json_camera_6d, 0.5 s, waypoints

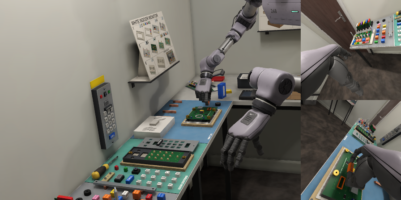R 301 24 1908, 12 94 31, -43 33 -84, 13, tips 15 26 108, 22 64 109, 5 45 63, -12 43 55, -28 39 51. L 257 159 1005, 11 95 30, 93 -21 31, 96, tips 15 12 123, 26 -105 124, 5 -106 125, -16 -106 122, -40 -102 103. Base. Camera 706, -11 -95 -30
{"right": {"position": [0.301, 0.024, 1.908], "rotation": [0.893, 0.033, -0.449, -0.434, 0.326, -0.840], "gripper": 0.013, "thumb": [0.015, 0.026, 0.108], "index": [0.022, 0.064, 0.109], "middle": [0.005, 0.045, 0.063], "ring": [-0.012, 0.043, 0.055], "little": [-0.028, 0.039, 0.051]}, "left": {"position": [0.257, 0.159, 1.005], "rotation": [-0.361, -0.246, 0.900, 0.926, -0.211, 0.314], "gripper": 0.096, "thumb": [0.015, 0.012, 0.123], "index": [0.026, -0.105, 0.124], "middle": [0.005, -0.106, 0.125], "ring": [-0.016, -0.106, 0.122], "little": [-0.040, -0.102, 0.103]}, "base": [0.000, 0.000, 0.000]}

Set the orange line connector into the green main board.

{"right": {"position": [0.313, 0.037, 1.947], "rotation": [0.837, 0.074, -0.541, -0.535, 0.315, -0.784], "gripper": 0.000, "thumb": [0.016, 0.034, 0.106], "index": [0.021, 0.056, 0.106], "middle": [0.005, 0.044, 0.064], "ring": [-0.012, 0.042, 0.056], "little": [-0.027, 0.040, 0.051]}, "left": {"position": [0.257, 0.159, 1.005], "rotation": [-0.361, -0.244, 0.900, 0.926, -0.210, 0.315], "gripper": 0.096, "thumb": [0.015, 0.012, 0.123], "index": [0.026, -0.105, 0.124], "middle": [0.005, -0.106, 0.125], "ring": [-0.016, -0.106, 0.122], "little": [-0.040, -0.102, 0.103]}, "base": [0.000, 0.000, 0.000]}
